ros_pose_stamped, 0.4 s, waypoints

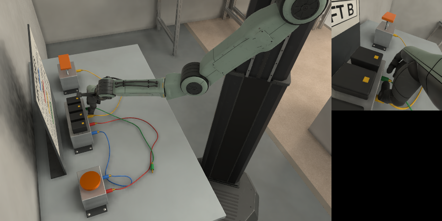R 121 -703 48, 18 -26 -95, -86 -50 -2, 15, tips 22 32 127, 23 79 131, 8 53 89, -13 48 80. Base. Camera 889 -170 1013, -66 -14 -74, -27 96 5
pose: {position: {x: 0.1212, y: -0.7027, z: 0.0476}, orientation: {x: 0.855, y: -0.494, z: 0.146, w: 0.071}}
gripper: {position: 0.0147}
thumb: {thumb_x: 0.0219, thumb_y: 0.0321, thumb_z: 0.1274}
index: {index_x: 0.0234, index_y: 0.0790, index_z: 0.1309}
middle: {middle_x: 0.0082, middle_y: 0.0528, middle_z: 0.0893}
ring: {ring_x: -0.0135, ring_y: 0.0481, ring_z: 0.0797}
base: {forward: 0.0000, left: 0.0000, turn_left: 0.000}

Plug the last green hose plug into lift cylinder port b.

pose: {position: {x: 0.1119, y: -0.6634, z: 0.0865}, orientation: {x: 0.881, y: -0.445, z: 0.149, w: 0.064}}
gripper: {position: 0.0136}
thumb: {thumb_x: 0.0219, thumb_y: 0.0330, thumb_z: 0.1284}
index: {index_x: 0.0241, index_y: 0.0788, index_z: 0.1307}
middle: {middle_x: 0.0082, middle_y: 0.0529, middle_z: 0.0894}
ring: {ring_x: -0.0135, ring_y: 0.0481, ring_z: 0.0798}
